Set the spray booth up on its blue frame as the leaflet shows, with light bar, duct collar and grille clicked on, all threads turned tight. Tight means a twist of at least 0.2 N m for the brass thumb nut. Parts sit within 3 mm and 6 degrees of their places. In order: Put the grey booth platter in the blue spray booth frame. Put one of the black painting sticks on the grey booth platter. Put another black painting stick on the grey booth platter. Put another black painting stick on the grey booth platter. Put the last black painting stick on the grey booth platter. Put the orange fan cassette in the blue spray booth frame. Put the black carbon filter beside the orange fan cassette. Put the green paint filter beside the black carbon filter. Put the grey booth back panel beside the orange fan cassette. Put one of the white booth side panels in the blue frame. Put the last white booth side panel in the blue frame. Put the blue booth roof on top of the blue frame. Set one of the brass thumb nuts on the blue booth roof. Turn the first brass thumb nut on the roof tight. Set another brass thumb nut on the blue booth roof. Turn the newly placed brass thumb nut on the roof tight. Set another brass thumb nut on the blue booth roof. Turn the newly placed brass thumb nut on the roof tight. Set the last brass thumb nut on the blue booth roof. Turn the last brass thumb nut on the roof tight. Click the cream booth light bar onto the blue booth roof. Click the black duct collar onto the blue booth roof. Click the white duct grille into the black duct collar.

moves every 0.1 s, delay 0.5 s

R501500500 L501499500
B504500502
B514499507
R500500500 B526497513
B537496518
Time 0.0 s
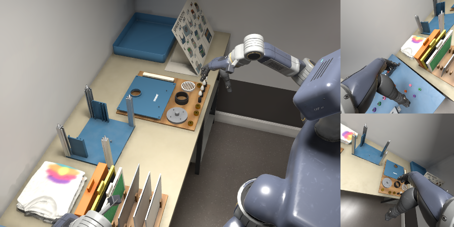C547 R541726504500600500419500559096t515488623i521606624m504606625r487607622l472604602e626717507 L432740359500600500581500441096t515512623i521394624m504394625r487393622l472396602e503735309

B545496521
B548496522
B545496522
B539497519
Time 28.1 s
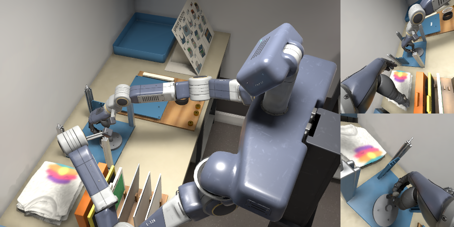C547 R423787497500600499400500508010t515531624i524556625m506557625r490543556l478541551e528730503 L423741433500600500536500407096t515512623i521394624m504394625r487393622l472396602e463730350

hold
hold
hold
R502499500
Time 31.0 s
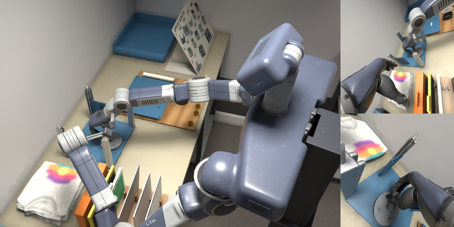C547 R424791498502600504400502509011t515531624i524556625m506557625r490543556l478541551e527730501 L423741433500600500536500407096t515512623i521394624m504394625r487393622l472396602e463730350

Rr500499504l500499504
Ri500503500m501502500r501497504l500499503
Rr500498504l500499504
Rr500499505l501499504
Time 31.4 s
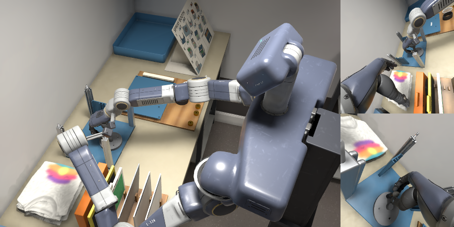C547 R424791498502600504400502509018t515527624i524560625m506561625r490543556l478541551e527730501 L423741433500600500536500407096t515512623i521394624m504394625r487393622l472396602e463730350

hold
hold
R502491499l500500501
R502483499t500499500i500501500m500501500
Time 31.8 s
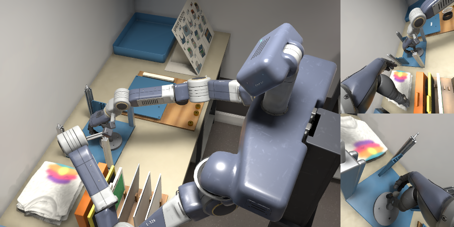C547 R424791498502600504400502509027t515525624i524567625m506568625r490540561l478539555e527730501 L423741433500600500536500407096t515512623i521394624m504394625r487393622l472396602e463730350

R501474500
R503469501e500487509
R510472503
R519478505
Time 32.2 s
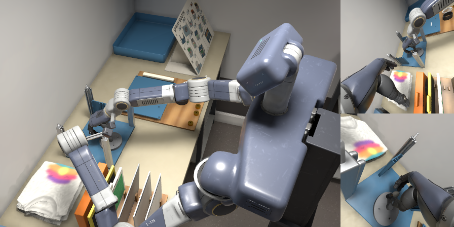C547 R424791498502600504400502509027t515526624i524568625m507568625r490540566l479539559e527730502 L423741433500600500536500407096t515512623i521394624m504394625r487393622l472396602e463730350

R530483509
R540485512499499500500
R545485514e538508524
R547484515e539506521
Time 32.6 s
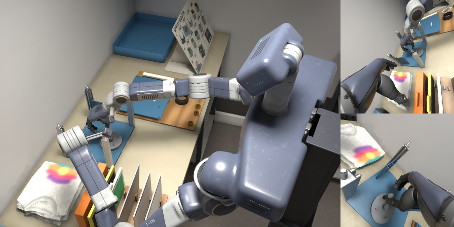C547 R424779498502600504400501509029t515525624i524569625m507569625r490540566l478539560e528726506 L423741433500600500536500407096t515512623i521394624m504394625r487393622l472396602e463730350

R548484515e540507517
R548485515499499500500e540507514
R548487516e541506511
R548488518
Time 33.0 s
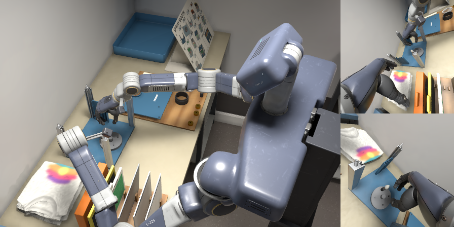C547 R438771502501600504400501508029t515525624i524569625m507569625r490540566l478539560e543730516 L423741433500600500536500407096t515512623i521394624m504394625r487393622l472396602e463730350

R547490521499499499500
R546492523
R545495525e541504500
R545497527e540503497
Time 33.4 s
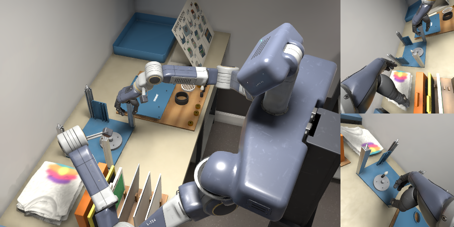C547 R459765509500600503400500508029t515525624i524569625m507569625r490540566l478539560e562733523 L423741433500600500536500407096t515512623i521394624m504394625r487393622l472396602e463730350

R544499529499499500500e538504493
R542501530e535504491
R540503532e530503491
R539505533e526502491
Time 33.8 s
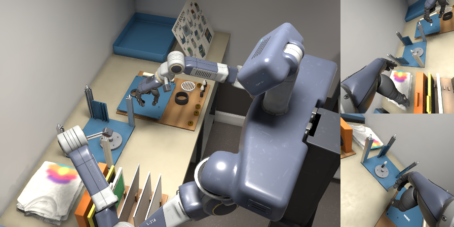C547 R480761518500600503400500507029t515525624i524569625m507569625r490540566l478539560e581736523 L423741433500600500536500407096t515512623i521394624m504394625r487393622l472396602e463730350

R537507535500499500500e522501491
R536509536499499500500e518500492
R534511537e513499494
R532512538e509498497
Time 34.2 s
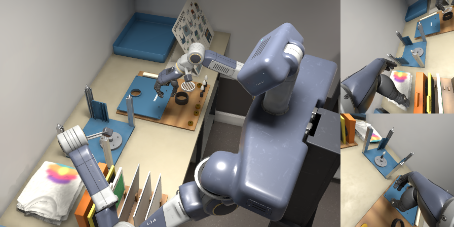C547 R499761531500600502400500506029t515525624i524569625m507569625r490540566l478539560e597738519 L423741433500600500536500407096t515512623i521394624m504394625r487393622l472396602e463730350

R531512538500499500500e506496500
R531512538e504495502
R530512537e501494504
R528513534e499494505
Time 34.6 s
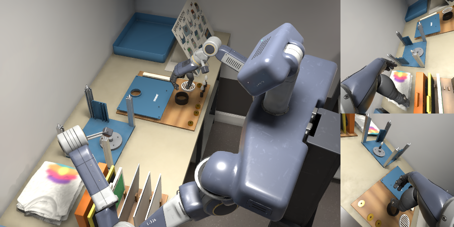C547 R515765547500600501400500505029t515525624i524569625m507569625r490540566l478539560e606739515 L423741433500600500536500407096t515512623i521394624m504394625r487393622l472396602e463729350

R522513526500500500500
R515515518
R508519509
R503522502
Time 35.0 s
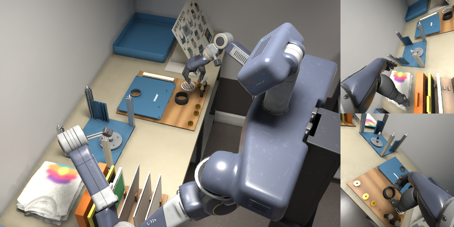C547 R529770564500600500400500504029t515525624i524569625m507569625r490540566l478539560e609737515 L423741433500600500536500407096t515512623i521394624m504394625r487393622l472396602e463730350

R501518499
R501513499
R500507499
R500504499
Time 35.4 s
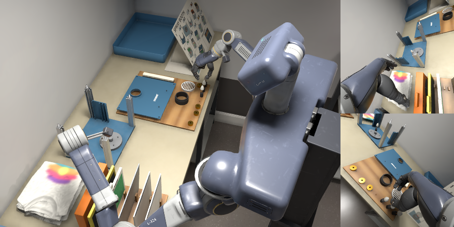C547 R537777575499600500400500504029t515525624i524569625m507569625r490540566l478539560e607737515 L423741433500600500536500407096t515512623i521394624m504394625r487393622l472396602e463729350

hold
hold
hold
hold
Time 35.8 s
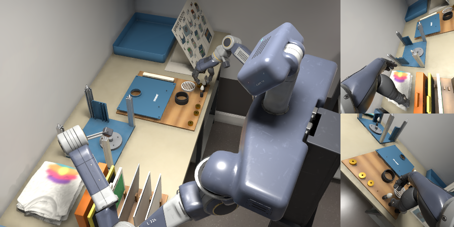C547 R538785576500600500400500504029t515525624i524569625m507569625r490540566l478539560e606739514 L423741433500600500536500407096t515512623i521394624m504394625r487393622l472396602e463729350

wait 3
R500499498
hold
R500499498
hold
hold
R500505499
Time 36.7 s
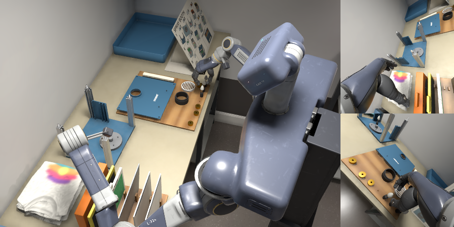C547 R537786576500600500400500504029t515525624i524569625m507569625r490540566l478539560e606739514 L423741433500600500536500407096t515512623i521394624m504394625r487393622l472396602e463729350

R500511499500499500500
R501513499
R501513499e499502500
R501511499
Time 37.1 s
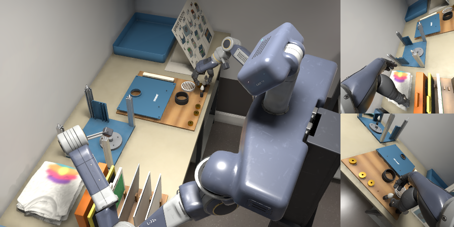C547 R537786575500600500400500504029t515525624i524569625m507569625r490540566l478539560e606740514 L423741433500600500536500407096t515512623i521394624m504394625r487393622l472396602e463729350

R501507499
R500504499
R500503499
hold
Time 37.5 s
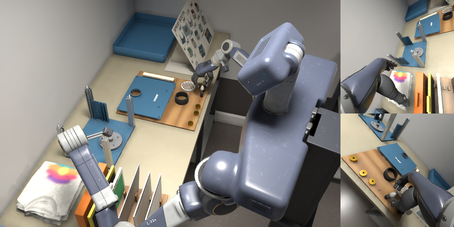C547 R537791575500600500400500503029t515525624i524569625m507569625r490540566l478539560e605741513 L423741433500600500536500407096t515512623i521394624m504394625r487393622l472396602e463730350

hold
hold
Rt500505500i500497500m500495500
hold
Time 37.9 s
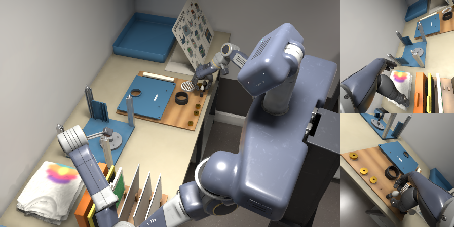C547 R537794575500600500400500503029t515525624i524569625m507569625r490540566l478539560e605742513 L423741433500600500536500407096t515512623i521394624m504394625r487393622l472396602e463730350

Ri500497500m500495500
Rt500504500i500497500m500495500
Ri500497500m500495500
Rt500504500i500497500m500495500
Rt500504500i500497501m500495500
Rt500499500i500496501m500500499
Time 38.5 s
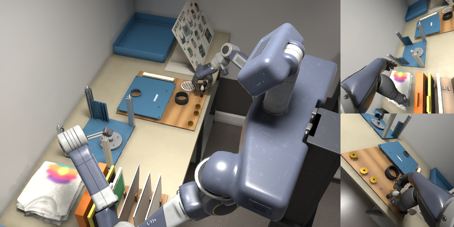C547 R537794575500600500400500503021t515529624i524566625m507565625r490540566l478539560e605742513 L423741433500600500536500407096t515512623i521394624m504394625r487393622l472396602e463730350

Ri500495500
Ri500493499
Ri500494500
Rt500504499i499499499
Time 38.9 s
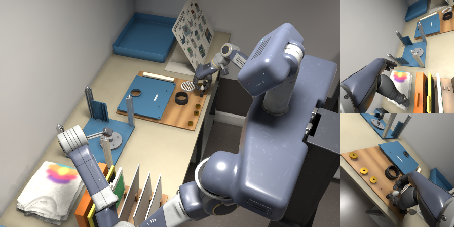C547 R537794575500600500400500503014t515532625i524563625m507560626r490540566l478539560e605742513 L423741433500600500536500407096t515512623i521394624m504394625r487393622l472396602e463730350

Rt501509498i499499499m499498500r500500499l501501499
Rt500507499i499499499r500500497l501500497
Rt500506499i499497499m500496499l501500497
Rt500506498i499495498m500495498r500500497l501500497
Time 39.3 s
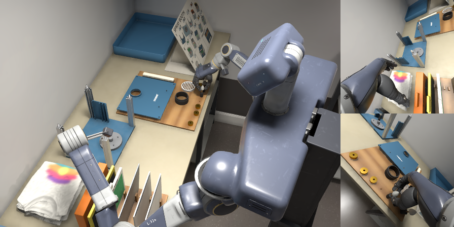C547 R537794575500600500400500503014t515530625i525557626m507560625r490540566l478539560e605742513 L423741433500600500536500407096t515512623i521394624m504394625r487393622l472396602e463730350

Rt500507498r500500497l501501497
hold
Ri499497499r500500497l500500498
R501495499l500500498
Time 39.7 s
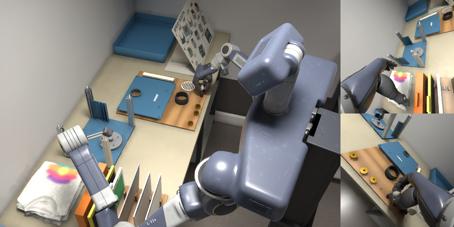C547 R537794575500600500400500503011t515533624i524557625m506560625r490540564l479539558e605742513 L423741433500600500536500407096t515512623i521394624m504394625r487393622l472396602e463730350

R501488499r500501497l500500498
R500480498
R498474496
R492474491t500508498m500496498r500501499l500501499
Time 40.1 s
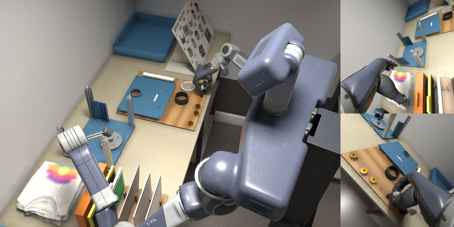C547 R537794575500600500400500503010t515532624i524556625m506559625r490540561l479540554e605742513 L423741433500600500536500407096t515512623i521394624m504394625r487393622l472396602e463730350

R484480484
R476485476500501500500e500500499
R469486469i500498499r499501499l500501499e498501499
R466485466e494503500
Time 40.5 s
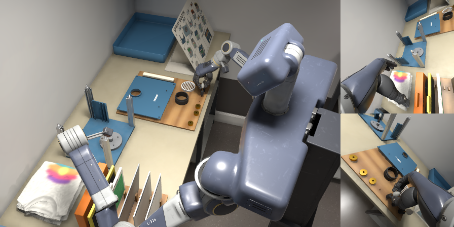C547 R537788575500600500400500503010t515532624i523556625m506559625r490541558l479540552e606740514 L423741433500600500536500407096t515512623i521394624m504394625r487393622l472396602e463730350

R465485465e491503503
R465485465e489501505
R465484465500501500500e486499506
R465484464e483498508
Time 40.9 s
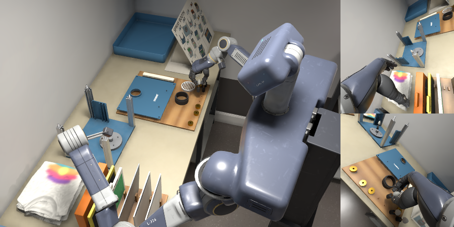C547 R528780567500600500400500504010t515532624i523556625m506559625r490542557l478541551e606740514 L423741433500600500536500407096t515512623i521394624m504394625r487393622l472396602e463729350

R465485464e481497509
R465485465e477496511
R464486466500501501500e474494511
R463488467
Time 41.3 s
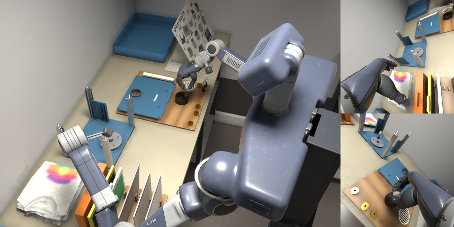C547 R512773552500600500400500504010t515533624i524556625m506560625r490542556l478542551e602741515 L423741433500600500536500407096t515512623i521394624m504394625r487393622l472396602e463729350

R462489467
R461491468
R460493469500501500500i499498500m500495498r500501500
R459495470e458489505
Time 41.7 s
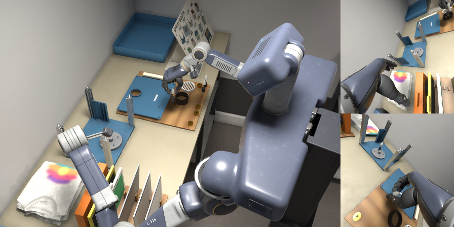C547 R496767537500600500400500505010t515533624i524556625m506560625r490542556l478542551e592739520 L423741433500600500536500407096t515512623i521394624m504394625r487393622l472396602e463730350

R458497471e457488502
R458499472e456490497
R457500473500501501500t500509498i500497499m499494497e456490493
R456503477t500510497i499496499m499493497
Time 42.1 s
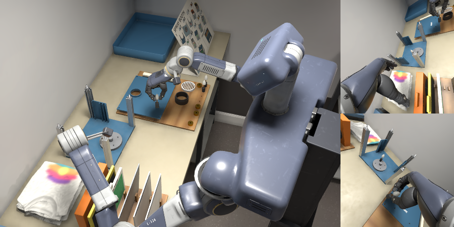C547 R479763523500600500400500506010t515533624i524556625m506560625r490542556l478542551e576736523 L423741433500600500536500407096t515512623i521394624m504394625r487393622l472396602e463730350

R455509484t500511496i499496498
R456516493500501501500t500512496i499495498m500492496
R458523503
R464526509
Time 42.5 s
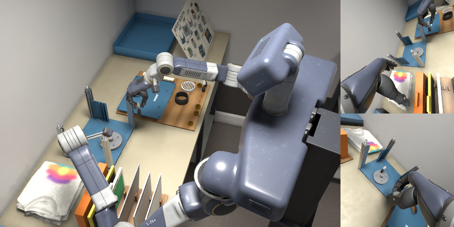C547 R459762511500600500400500507010t515533624i523556625m506560625r490543556l478542551e557731522 L423741433500600500536500407096t515512623i521394624m504394625r487393622l472396602e463730350

R472526510
R483526508
R494527504
R500524502e497505493
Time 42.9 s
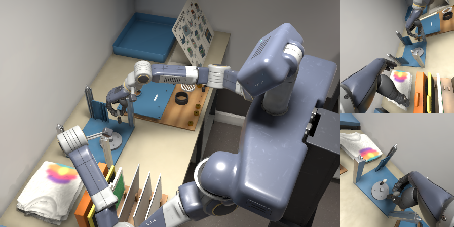C547 R439768505500600499400500508009t515533624i524556625m506559624r490543556l478542551e540728515 L423741433500600500536500407096t515512623i521394624m504394625r487393622l472396602e463730350

R502517501t500510497i499497499m500492497e498502497
R502511501t500508498m500493497e498502497
R502506501e498502497
R502502500i500498499e498501498
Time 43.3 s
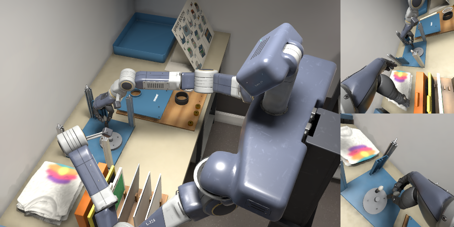C547 R427779508500600499400500508009t515533624i524556625m506559624r490543556l478542551e532729508 L423741433500600500536500407096t515512623i521394624m504394625r487393622l472396602e463730350

hold
hold
hold
R501499500
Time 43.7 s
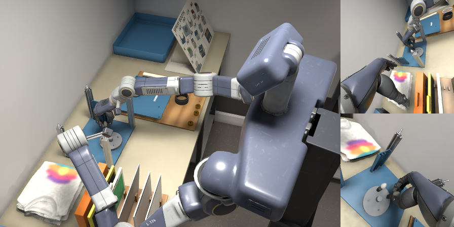C547 R427787509500600500400500508010t514533624i523556625m506559625r490543556l478542551e532730507 L423741433500600500536500407096t515512623i521394624m504394625r487393622l472396602e463730350

hold
hold
hold
hold
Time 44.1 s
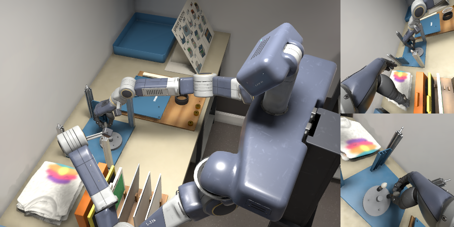C547 R427787509500600500400500508010t514532624i524556625m506559624r490543556l478542551e532730507 L423741433500600500536500407096t515512623i521394624m504394625r487393622l472396602e463730350

R502499500
R503499500
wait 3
R502500500502501499500
R502500499505500499500
R501500498505500499500
R501501499
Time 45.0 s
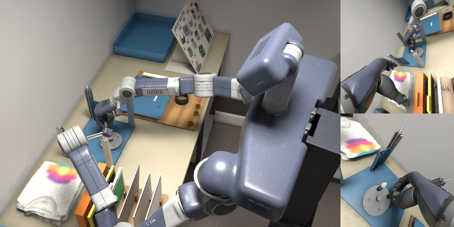C547 R428787509499600500400499509010t514532624i524556625m506559624r490543556l478542551e532730507 L423741433500600500536500407096t515512623i521394624m504394625r487393622l472396602e463730350

R502502499501500500500
R502503500
R501503500
R501503500
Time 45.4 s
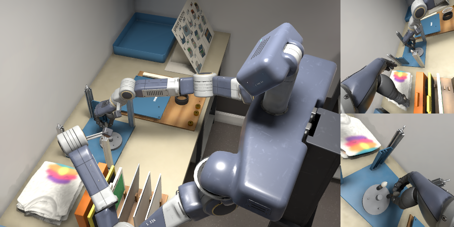C547 R428788509501600505400501509010t514532624i524556625m506559624r490543556l478542551e532730507 L423741433500600500536500407096t515512623i521394624m504394625r487393622l472396602e463730350

R502505500t500510497
R502506499t500512497i499497500m500492497
R501499500500500500500t500513496
hold
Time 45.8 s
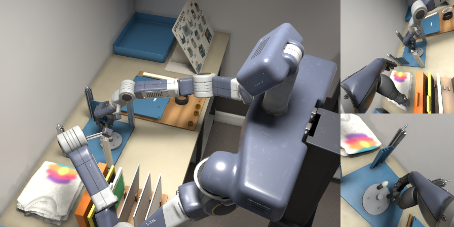C547 R428789509501600506400500509010t514532624i524556625m506559624r490543556l478542551e531730507 L423741433500600500536500407096t515512623i521394624m504394625r487393622l472396602e463730350

Ri499496498
Rm499491496
hold
hold
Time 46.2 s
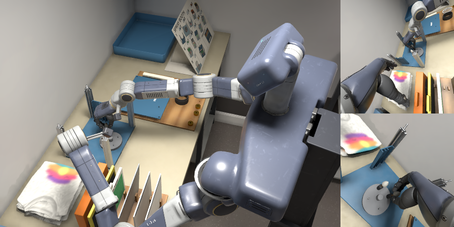C547 R428789509501600506400500509009t514533624i524556625m507559625r490543556l478542551e531730506 L423741433500600500536500407096t515512623i521394624m504394625r487393622l472396602e463730350

R501497500t500509498i500498500m500493497r500500499
R500495501
R500495501
R501496500
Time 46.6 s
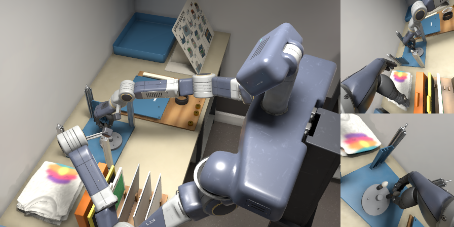C547 R428789509501600506400500509009t514533624i524555625m506559625r490543556l478542551e531730507 L423741433500600500536500407096t515512623i521394624m504394625r487393622l472396602e463730350

hold
hold
hold
hold
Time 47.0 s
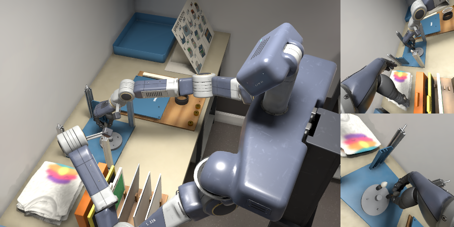C547 R427788509501600506400500509010t514532625i524555625m507559625r490543556l478542550e531729507 L423741433500600500536500407096t515512623i521394624m504394625r487393622l472396602e463730350

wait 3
R502499499
R503499499500500501500
R503499499
R503498498500500501500
R503498498500500501500
R503499499500500501500
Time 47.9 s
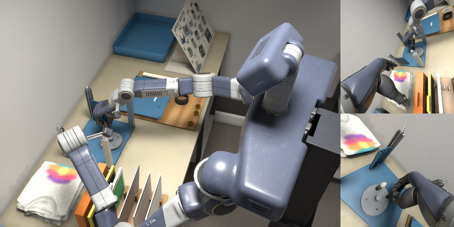C547 R427787509501600506400500509010t514532625i524555625m507559625r490543556l478542550e531729507 L423741433500600500536500407096t515512623i521394624m504394625r487393622l472396602e463730350

hold
hold
hold
hold
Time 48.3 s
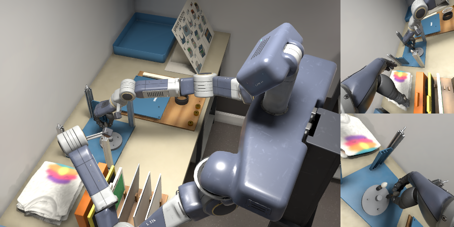C547 R428787509499600506400499509010t514532625i524555625m507559625r490543556l478542550e533730508 L423741433500600500536500407096t515512623i521394624m504394625r487393622l472396602e463730350

hold
R501499500
R501500500
R501501500500500501500t501510497
R501502499
hold
R501501499
hold
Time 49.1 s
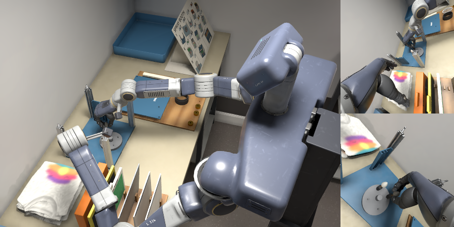C547 R428787509499600506400498509010t514532625i524555625m507559625r490543556l478542550e533731508 L423741433500600500536500407096t515512623i521394624m504394625r487393622l472396602e463730350

R502500499
R503500500
R502500501
R501500502
